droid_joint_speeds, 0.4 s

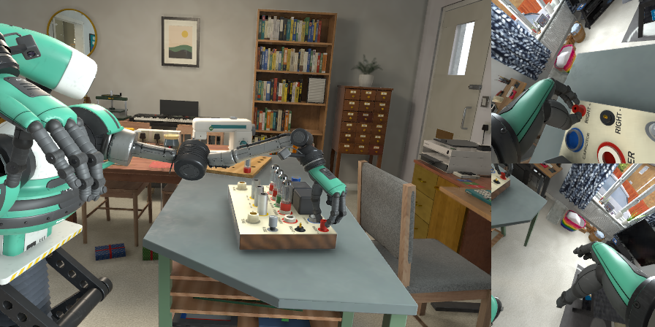R joints 136 92 -72 128 -79 103 -143, 344 -328 286, 1 0 -100, 100 0 1, 96, tips 15 -12 123, 21 106 124, 4 106 125, -13 107 122, -28 104 102. L joints 84 14 -30 44 51 -77 -24, 733 169 76, -1 -1 -100, -82 57 0, 14, tips 16 -31 125, 24 -61 125, 6 -59 124, -9 -40 60, -22 -39 54. Torso joints 199. Base. Camera 643 -729 433, -13 96 -24, 99 15 5

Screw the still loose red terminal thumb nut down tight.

[0.00, 0.00, 0.00, 0.00, 0.00, 0.00, 0.00, 0.00, 0.000, 0.000, 0.000, 0.000, 0.000, 0.000, 0.000, 0.000, 0.000, 0.000, 0.000, 0.000, 0.000, 0.000, 0.000, -0.17, 0.07, -0.12, 0.48, -0.51, -0.02, 1.15, 0.81, -0.002, 0.005, -0.002, 0.000, -0.009, 0.000, 0.000, -0.005, 0.000, 0.000, 0.000, 0.000, 0.000, 0.000, 0.000, 0.000, 0.000, 0.000, 0.000]
